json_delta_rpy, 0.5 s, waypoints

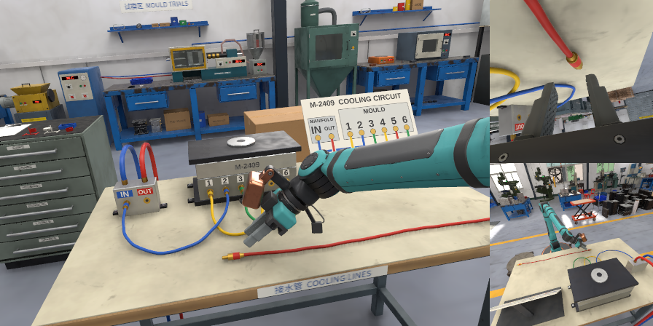R 626 289 908, 22 71 -67, -95 30 1, 33. Camera -12 447 1344, 91 -22 -36, -27 -96 -7

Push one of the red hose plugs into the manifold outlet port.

{"arm": {"position": {"x": 3.2, "y": 34.1, "z": -41.0}, "rotation": {"roll": 0.1, "pitch": -0.1, "yaw": 0.0}}}
